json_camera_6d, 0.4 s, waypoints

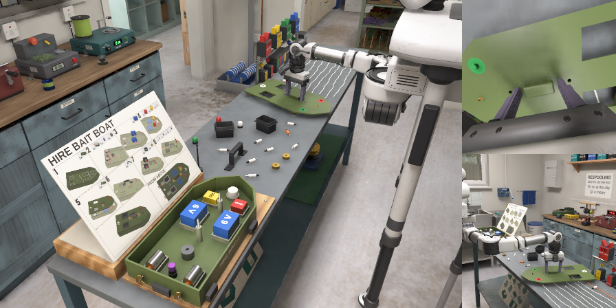R 296 -270 1780, 3 84 54, -67 -39 63, 72. Base. Camera 790, -2 -84 -55
{"arm": {"position": [0.296, -0.270, 1.780], "rotation": [-0.738, 0.382, -0.556, -0.674, -0.386, 0.630], "gripper": 0.072}, "base": [0.000, 0.000, 0.000]}

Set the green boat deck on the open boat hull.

{"arm": {"position": [0.296, -0.270, 1.780], "rotation": [-0.738, 0.381, -0.557, -0.674, -0.387, 0.629], "gripper": 0.032}, "base": [0.000, 0.000, 0.000]}
